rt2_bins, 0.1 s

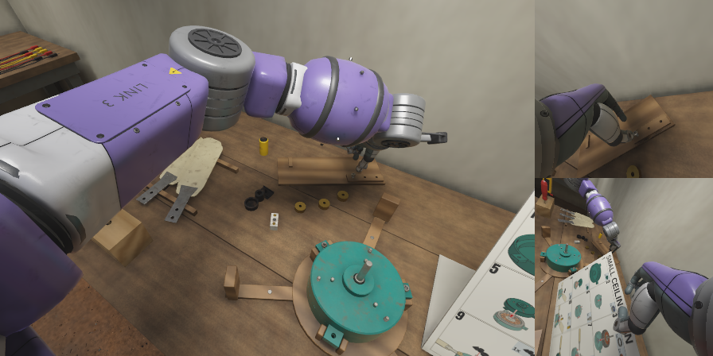R 463 -332 322, 0 0 -100, 61 79 0, 16, tips 17 25 106, 17 69 108, 6 44 74, -10 40 66. L 658 100 68, 4 2 -100, -84 -55 -5, 11, tips 15 -29 125, 15 -65 125, 6 -44 74, -10 -40 66. Base. Head 32 47. Camera 161 43 490, 58 36 -73, 53 -85 0

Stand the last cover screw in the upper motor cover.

0 128 128 128 128 128 128 212 128 128 128 128 128 128 128 128 128 128 128 128 127 127 122 128 128 128 227 128 128 128 128 128 128 128 128 128 128 128 128 128 128 128 128 128
